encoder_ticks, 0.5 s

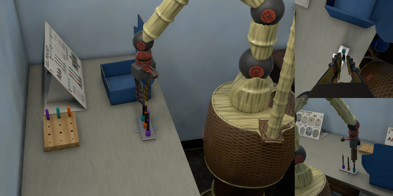R joints 7 -1 39 108 0 34 44, 465 -51 136, 0 0 -100, -78 -63 0, 17. Torso joints 250. Base. Camera 367 1310 1193, 5 -79 -61, -100 -6 0
2126,2039,2493,3272,2050,2435,2546,17,250,0,0,2048

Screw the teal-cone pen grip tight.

2128,2040,2493,3270,2053,2436,1779,17,250,0,0,2048
